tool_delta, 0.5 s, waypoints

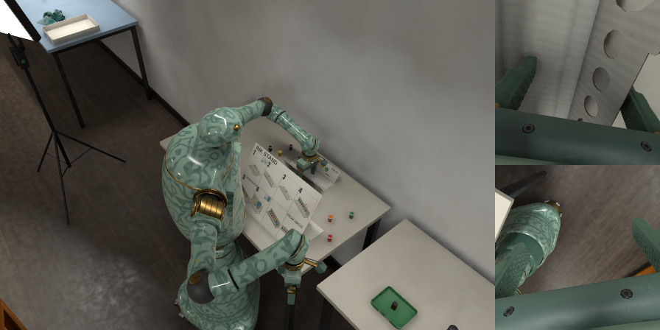R 100 1219 713, 0 100 0, -10 0 -100, 110. L 242 1525 1485, -3 100 -3, -77 -4 -64, 84. Base. Camera 1541, -2 70 72, 100 3 0

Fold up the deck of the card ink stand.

R500500500 L499499508499500500500 B500500500
